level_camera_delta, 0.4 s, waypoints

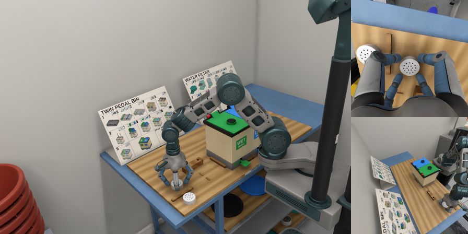R -79 880 1032, 0 100 1, -4 -1 100, 60, tips 0 -40 158, 40 0 158, 0 40 158, -40 0 157. Base. Camera 926, -5 48 88, 100 10 0

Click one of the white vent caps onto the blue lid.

R500506500499501499493t500506500i494500500m500494500r505500500 B500500500
